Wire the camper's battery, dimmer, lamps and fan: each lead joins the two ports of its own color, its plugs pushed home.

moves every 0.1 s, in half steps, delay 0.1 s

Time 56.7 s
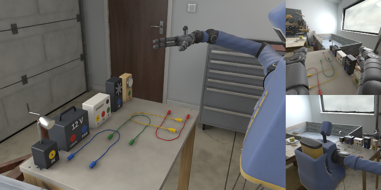C525 R532577575428506431431503572153t500408677i515590678m485590678e702601653

R501498496
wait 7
R500496498
Rt500501500i500499500m500499500
Rt500509500i500491500m500491500
R501494496t500512500i500488500m500488500
Rt500511500i500489500m500489500
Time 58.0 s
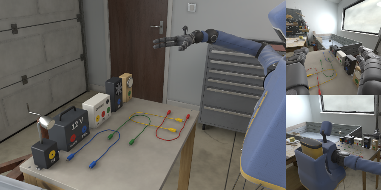C525 R532577575428506431431503572149t500413677i515585679m485585679e702601653

Rt500509499i500490499m500490499
Rt500507500i500489500m500489500
Rt500506500i500489500m500489500
Rt500506500i500489500m500489500
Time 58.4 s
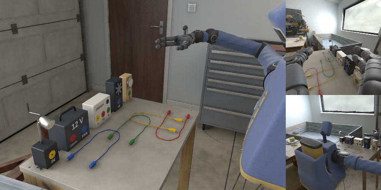C525 R532577575428506431431503572123t500425677i515571678m485571678e702601653

Rt500507500i500489500m500489500
R501496496t500507500i500489500m500489500
R501494494t500508500i500489500m500489500
Rt500508500i500489500m500489500
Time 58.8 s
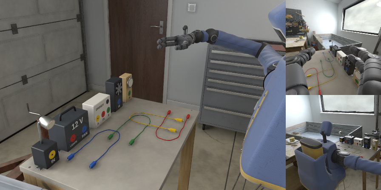C525 R532577575428506431431503572102t500433677i515558678m485558678e702601653

R501496496t500509500i500488497m500488497
Rt500509500i500488492m500488492
Rt500509499i500488486m500488486
Rt500509500i500488485m500488485
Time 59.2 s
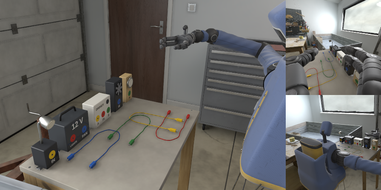C525 R532576575428506431431503572077t500443677i515542673m485542673e701601653

Rt500510495i500489489m500489489 B499502500
Rt500512490i500497495m500497495 B497509500
Rt500512485i500498498m500498498 B493521500
Rt500512486i500498500m500498500 B489533500
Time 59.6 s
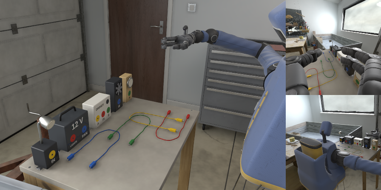C525 R532577574428506431431503572054t500455673i515531660m485531660e701601651

Rt500510493i500498500m500498500 B485544500
Rt500506502i500493498m500493498 B482553501
Rt500496504i500499500m500499500 B481559501
Rt500498498 B480562500
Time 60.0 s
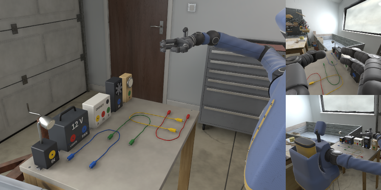C525 R529576552428506430430503572038t500468662i515528659m485528659e698601634

Rt500500496 B479562500
Rt500503496 B479560501
B482555501
Rt500502499 B484548500
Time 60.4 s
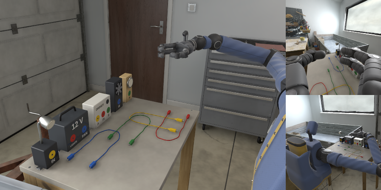C525 R525576525428506430430503572040t500467659i515529660m485529660e694601607

B488537500
B491526500
B495514500
hold
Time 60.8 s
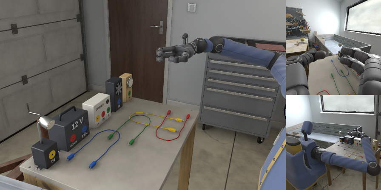C525 R522576511428506431431503572038t500469659i515529660m485529660e692601590

hold
hold
hold
hold
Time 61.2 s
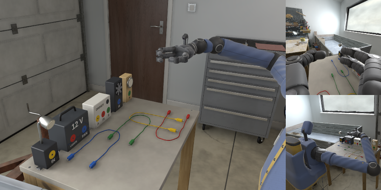C525 R522577511428506430431503572038t500469659i515529660m485529660e692601589

hold
hold
R489512494502502486500
R474526488506506471500
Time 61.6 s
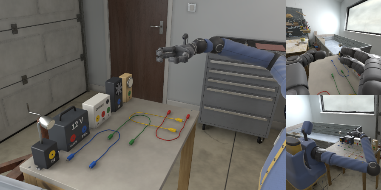C525 R522577510428507431431504572038t500469659i515529660m485529660e691601589

R465530483514514459500
R467530483523520454500
R471526482529524453500
R471526484532528455500
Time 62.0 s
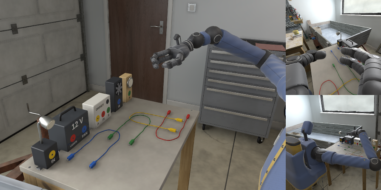C525 R515585508428535440441514579038t500469658i515529660m485529660e677599592

R473524484534532457500e363426504
R473524484535536460500e360412495
R473524484534538469500
R473526482532542473500
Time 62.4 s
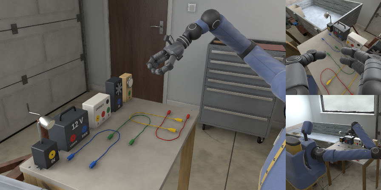C525 R509591506431565467464510593038t500469658i515529660m485529660e649585593

R473528482529544475500e363406462
R473528482522544485500e396396457
R473530484517544493500e430386454
R473530484514544498500e443374446
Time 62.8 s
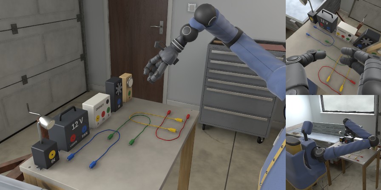C525 R503599503436577499494497600038t500469658i515529660m485529660e623566586

R467540483503548504500e451380441
R455554481482556513500e463398445
R448568479463560520500e475418451
R446572480451560522500e476442461
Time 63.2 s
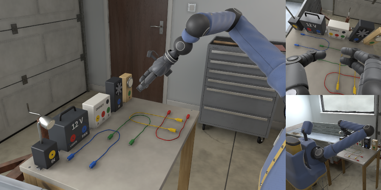C525 R495608500436575518530503595038t500469658i515529660m485529660e612542574

R447572482444558516500e467492483
R447570482439554509500e465544511
R447570484433550500500e469570523
R451564485431544486500e475572524
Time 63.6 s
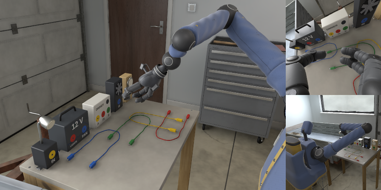C525 R484624497436576514563540567038t500469658i515529660m485529660e604537569

R454558487433542472500
R452556487439542459500
R451558485448542447500
R451560485459542441500
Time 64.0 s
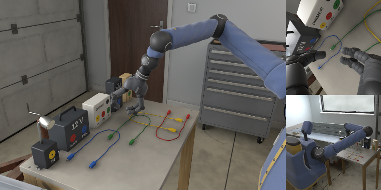C525 R474637494458591494588542522038t500469658i515529660m485529660e595549570

R456560486471540442500e387514432
R461560486486536449500e392484415
R470554488497530464500e413470418
R480546491501518482500e443484444
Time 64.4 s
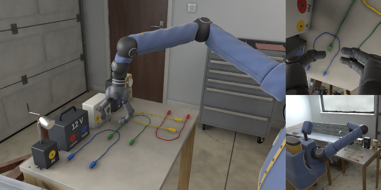C525 R466651491493598483599506491038t500469658i515529660m485529660e573551557

R490536498503508493500e470504474
R498518498
R500504500
R502498498500500500500
